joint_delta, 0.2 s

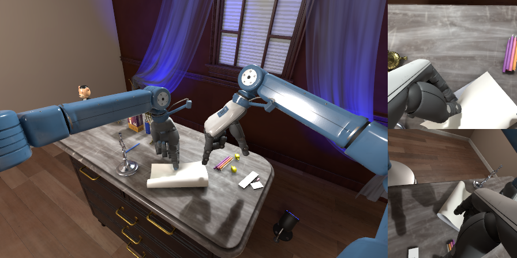R joints 53 66 -49 98 101 -89 -57, 627 -437 112, -10 -18 -98, 5 98 -19, 91, tips 21 -10 177, 21 142 178, 9 62 105, -14 57 94, -30 55 84. L joints 76 -12 -84 44 84 -82 48, 706 -269 23, -69 -5 -72, -72 18 67, 0, tips 23 -57 177, 23 -75 179, 9 -64 89, -14 -61 80, -31 -59 72. Torso joints 397. Camera 129 -208 567, 82 -19 -54, -20 -98 3

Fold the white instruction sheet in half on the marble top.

R488516501573497585559501t500500500i500502499m500500500r500500500l501500501 L499500499500499501500500t502469487i506531487m500500500r500500500l501501500
